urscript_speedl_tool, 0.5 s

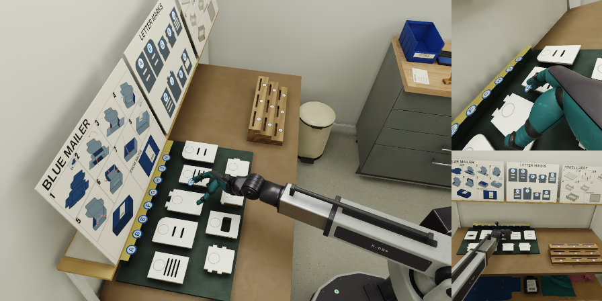R -74 1048 739, -81 53 -24, -18 15 97, 93, tips 15 -10 122, 24 103 119, 6 105 123, -9 31 78, -18 32 71. Base. Camera 1139, 2 75 67, 100 -3 0

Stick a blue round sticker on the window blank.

speedl(in_tool([-0.061, -0.232, -0.036, -0.05, -0.23, 0.05]), a=5)
rq_move(0)
set_thumb([0.000, 0.000, 0.000])
set_index([0.000, 0.000, 0.000])
set_middle([0.000, 0.000, 0.000])
set_ring([0.000, 0.000, 0.000])
set_little([0.000, 0.000, 0.000])
set_base([0.000, 0.000, 0.000])
